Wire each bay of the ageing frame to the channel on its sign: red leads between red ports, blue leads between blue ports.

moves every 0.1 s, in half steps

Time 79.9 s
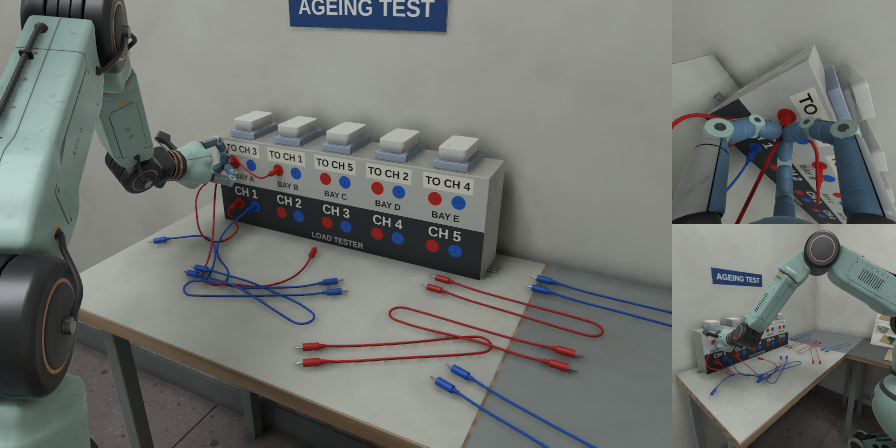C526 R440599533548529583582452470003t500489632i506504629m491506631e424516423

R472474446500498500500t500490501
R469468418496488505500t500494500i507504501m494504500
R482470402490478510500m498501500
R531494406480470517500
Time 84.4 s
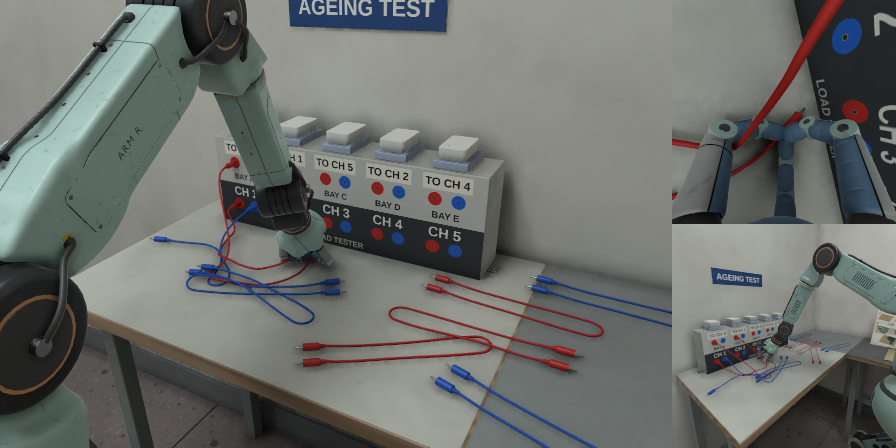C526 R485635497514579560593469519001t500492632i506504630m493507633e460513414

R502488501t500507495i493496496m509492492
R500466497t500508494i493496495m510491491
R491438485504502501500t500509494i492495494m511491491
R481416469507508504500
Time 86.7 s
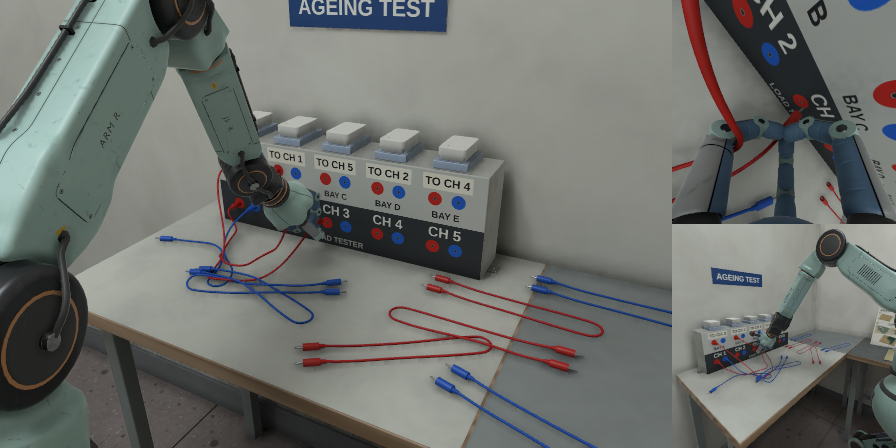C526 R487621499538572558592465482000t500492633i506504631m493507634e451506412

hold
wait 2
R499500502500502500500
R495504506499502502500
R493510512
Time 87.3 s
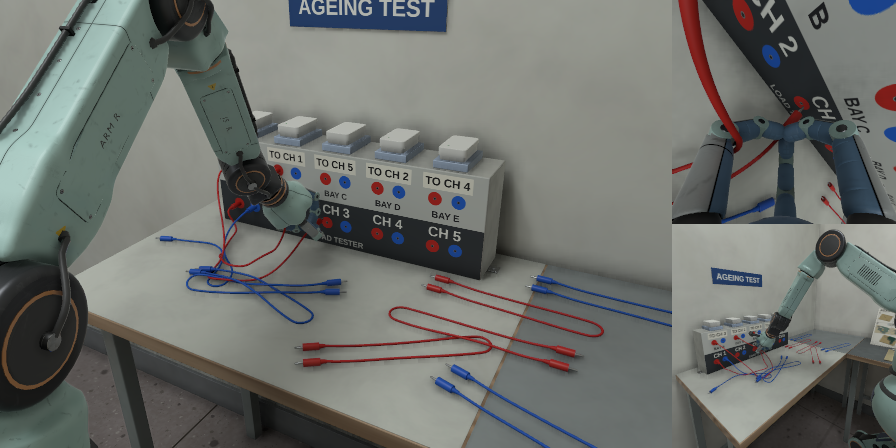C526 R486621500539572557592465481000t500492633i506504631m493507634e451506412

R500512510
R508510506
R512508505
R510510503
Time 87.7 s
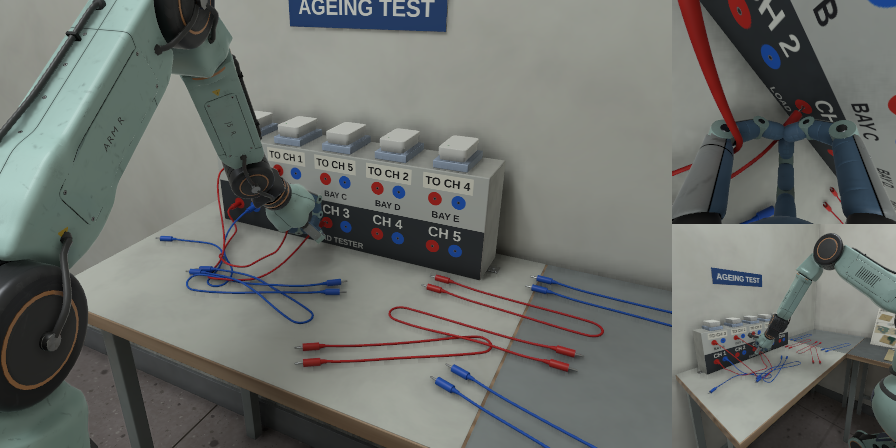C526 R487624502539573557592466481000t500492633i506504631m493507634e452509414

R508506506
R506502508
R505498507i491494493
Rm512490489
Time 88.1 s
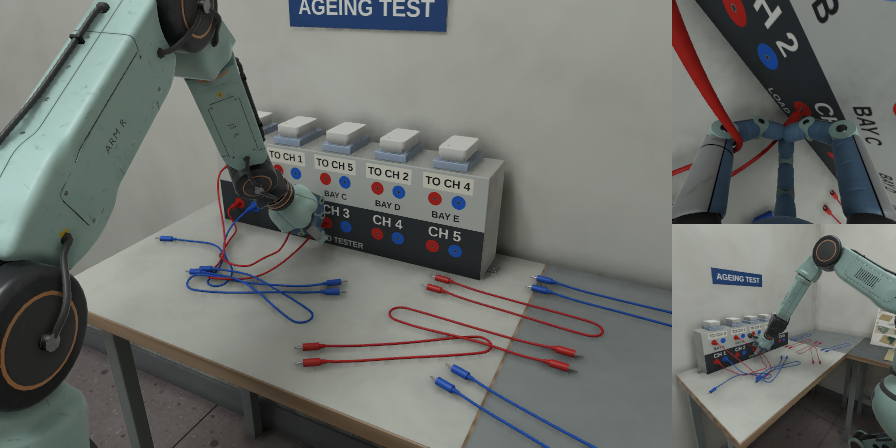C526 R488624503538573557592466482000t500492633i506504631m493507634e452510415

Rt500512492i489493491m514489487
Rt500513490i488492489m515488485
Ri487492489m516488485
hold
R503500503501500498500t500515488i485491486m518487482
R506500502512500492500t500516487i483490484m520486480
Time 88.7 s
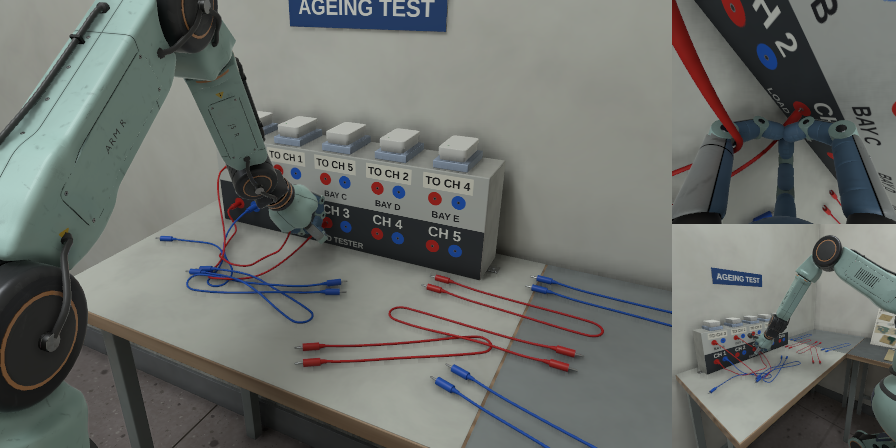C526 R488624503539572557592465481000t500492633i505504631m493507634e452510415

R506500505523498485500t500517487m520486479
R503500505528494482500t500515488i485490486m518486481
R503500505531494481500t500516487i484490484m519486480
R504500508531494481500t500517486i483489483m520485479
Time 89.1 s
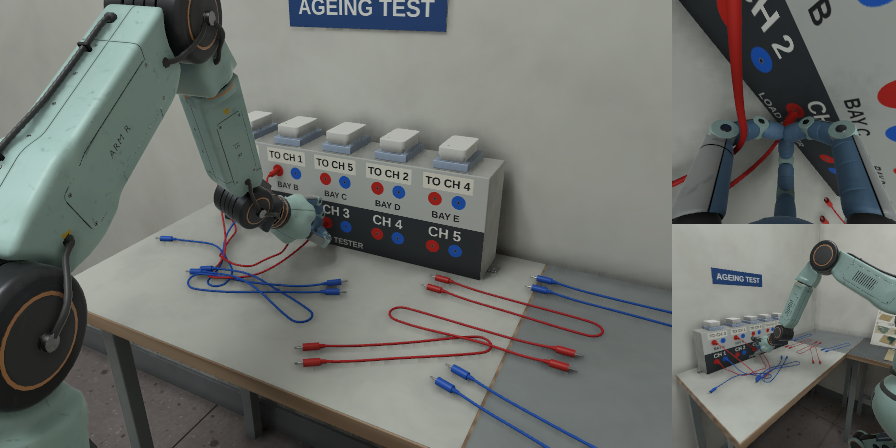C526 R489624503545553572587458476000t500492633i505504631m493507634e453513417

R505500509531496481500
R508498509531496481500
R508498512530494483500
R510498516520496488500
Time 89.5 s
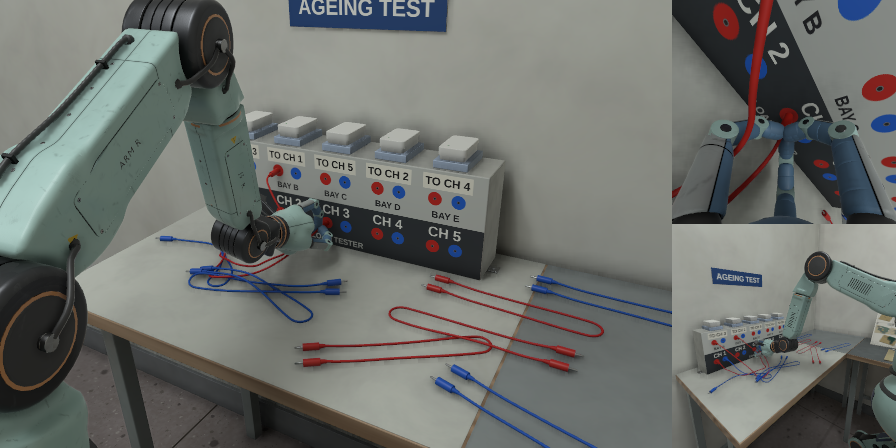C526 R489623504547534582584453471001t500492633i505504631m492507634e454521422

R511498515
R513494519
R516494524
R518494528
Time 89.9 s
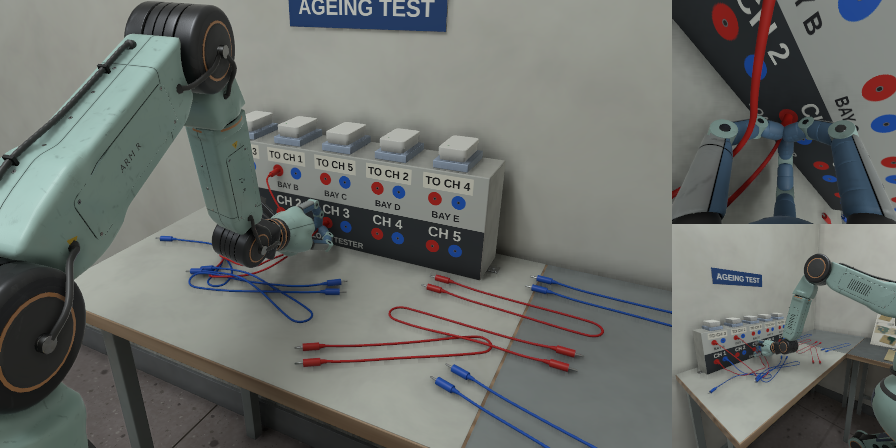C526 R490624505547531583583453470001t500492632i505503630m492507634e455523423

R520494529
R518494528
R518494528
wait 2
R510494510t500518488i484490486
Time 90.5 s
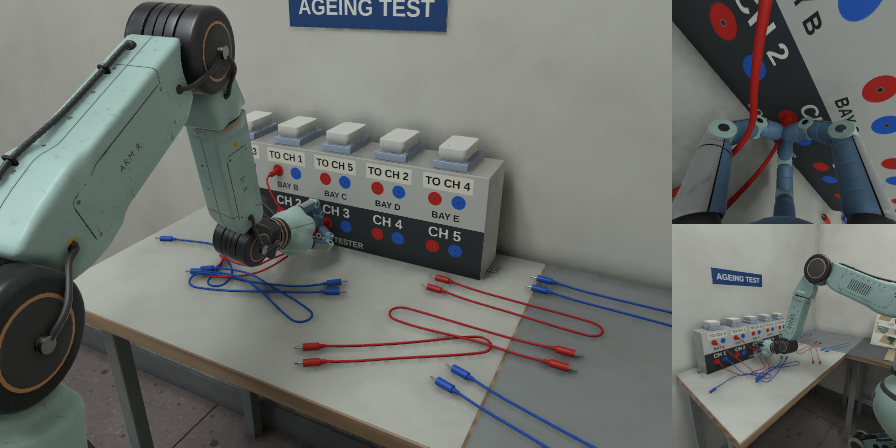C526 R490624505547531583583453470001t500491632i505503629m491506633e455523423

R501494496
R499496494
hold
Rt500518485i484490483
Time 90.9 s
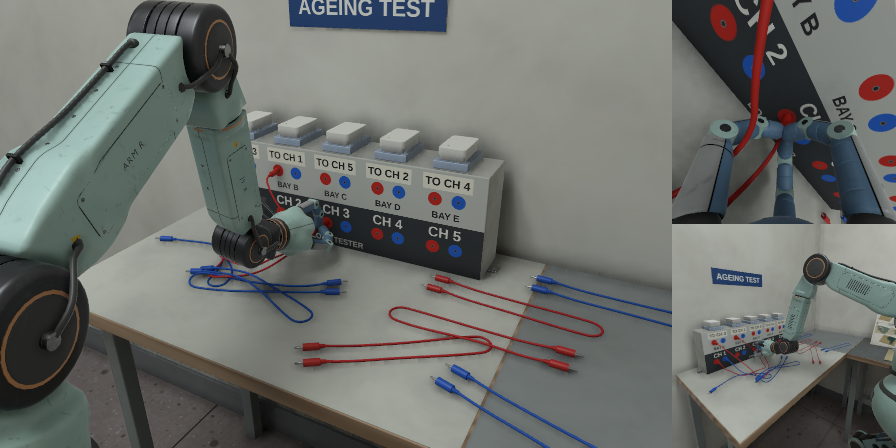C526 R490623505547530583583453470001t500491634i505503631m491506634e455523423

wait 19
Ri483490483m522486478
R500498500t500515487i486492485m519488481
R499500502t500505493i496498494m508494490
R500498500t500493499i508504500m496501497
R498496496t500495500i507504502m497500499
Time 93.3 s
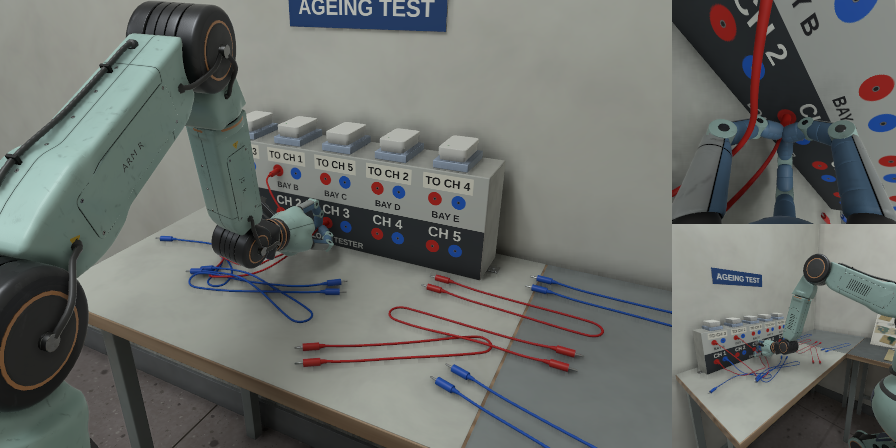C526 R490623505548529583583453469002t500490632i505503630m491506632e455523423

R488490474t500483501i517510503m485507500
R474482453497500500500t500473502i522512506m479512505
R461472437486496501500t500471502i518510504m482510504
R451468431469488503500t500478502m490506503
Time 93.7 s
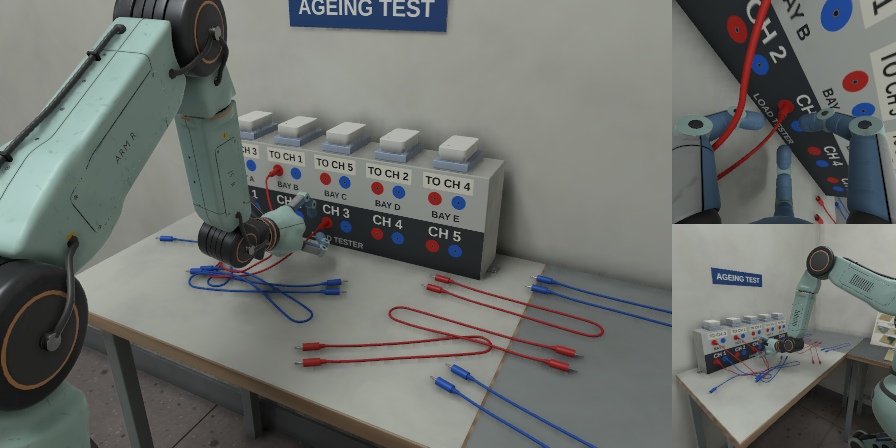C526 R485619496546533582583452472049t500464635i526515635m473515635e453515419

R443470440448476506500t500496502
R439476455431464511500t500507501
R436480468426454511500t500510500
R436482473429450511500
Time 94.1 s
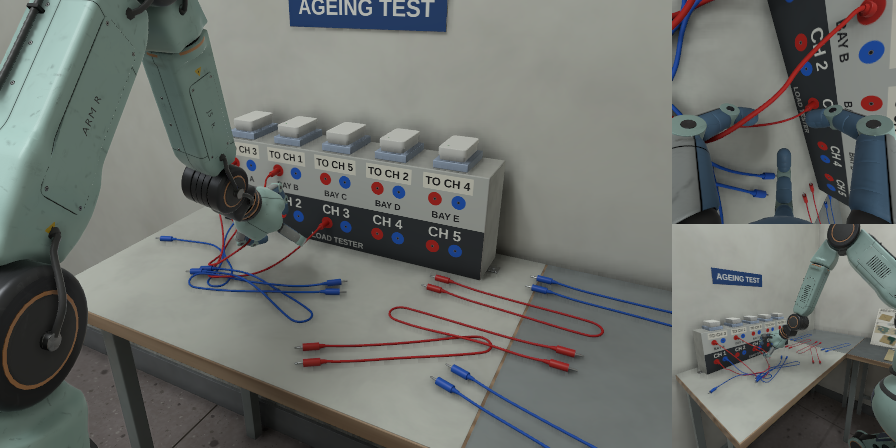C526 R471615485525570567587454516055t500463636i530517636m470517636e448495402

R448486481450460510500t500503500
R459488487465468510500t500502500
R471492489472474508500
R474492491475478505500
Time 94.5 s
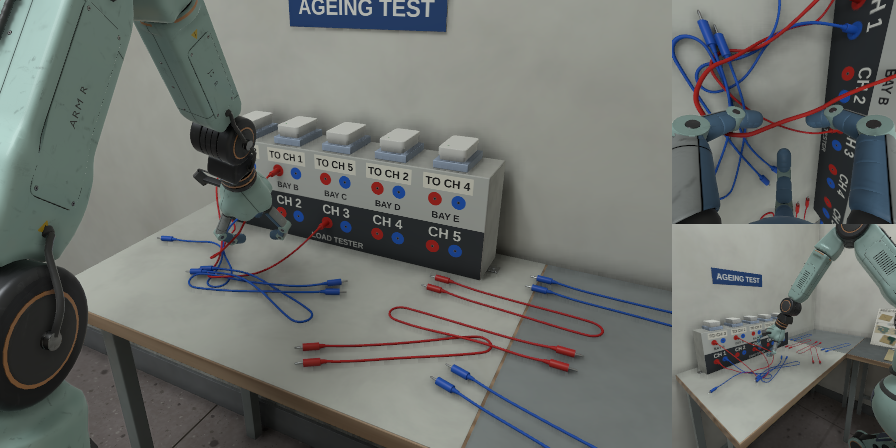C526 R462613481506587549582467547053t500466636i530517636m470517636e447491397

R468490489475474508500
R461488481474472510500t500499500
R468490482480478509500
R485494490t500498500
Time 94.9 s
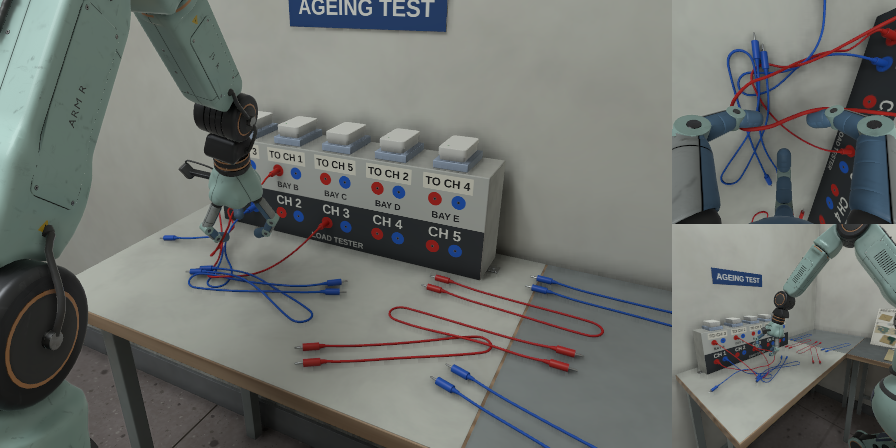C526 R454611478493595531572483567053t500467636i530518636m470517636e446491397

hold
R498500499500498500500
Rt500498501
Ri501498500
